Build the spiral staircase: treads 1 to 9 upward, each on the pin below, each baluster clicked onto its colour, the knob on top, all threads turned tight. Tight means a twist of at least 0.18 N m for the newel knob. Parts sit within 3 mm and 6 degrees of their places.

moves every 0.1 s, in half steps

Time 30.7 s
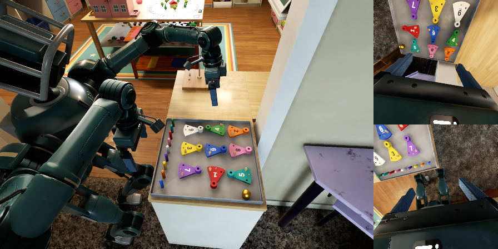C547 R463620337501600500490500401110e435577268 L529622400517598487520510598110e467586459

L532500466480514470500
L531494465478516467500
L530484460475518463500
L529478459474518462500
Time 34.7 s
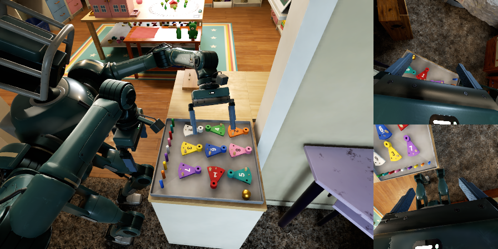C547 R463620337501600500490500401110e435577268 L521616351510569429401498484110e477605448

L504504505505500496500
hold
hold
L500504500500500500495
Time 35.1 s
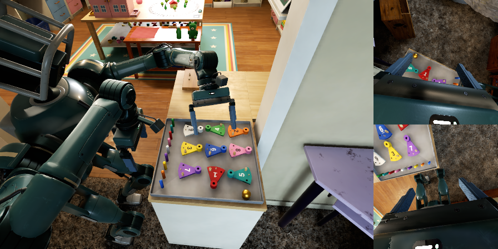C547 R463620337501600500490500401110e435577268 L522617351511571430401500484110e477605448

L498524501500496500500
L497550500500492500491
L496580498498486501500
L493602498498482501490
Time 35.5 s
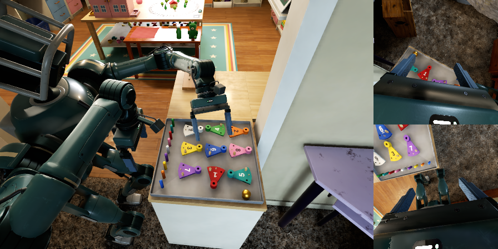C547 R463620337501600500490500401110e435577268 L521627351515571431402500479096e476610451

L492614499500480500500
L492614499500480500490
L493614498500480500500
L493614498500480500491
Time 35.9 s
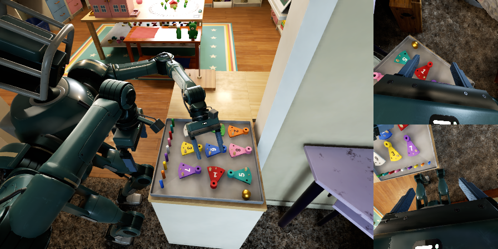C547 R463620337501600500490500401110e435577268 L520651351525571434407500464078e475619456

L493610498500480500500
L493606498501480502494e498538497
L494590499500484500500
L494572499500488500500
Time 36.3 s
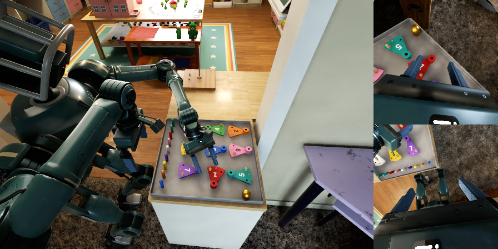C547 R463620337501600500490500401110e435577268 L519674350534571438412500452063e475628455

L497550500500492500500
L500530500500494500500
L500512500
hold
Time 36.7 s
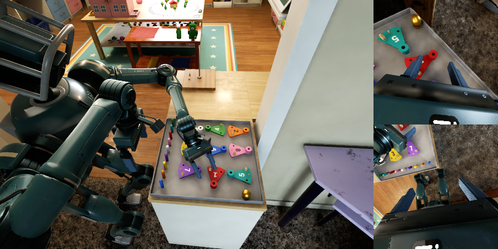C547 R463620337501600500490500401110e435577268 L518681350537571439415500448063e474633454

hold
hold
L500500500
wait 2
L508508494500500500490
L518518487500500500481
